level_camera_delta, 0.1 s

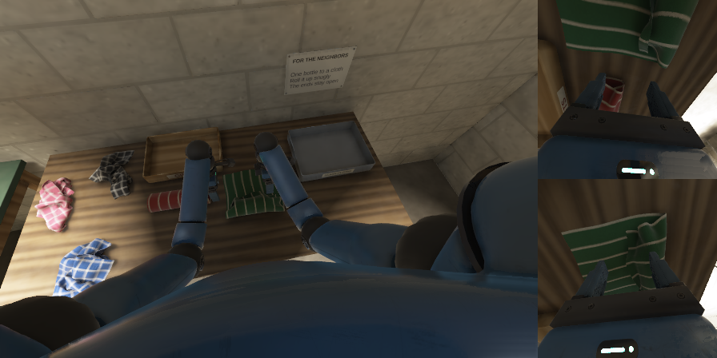R -5 760 401, 2 99 -11, 19 -11 -98, 73. L -213 757 365, 2 99 -11, 19 -11 -98, 73. Base. Camera 865, 0 88 48, 100 0 0

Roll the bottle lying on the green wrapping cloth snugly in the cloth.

R489493489508500502508 L472491492511500502508
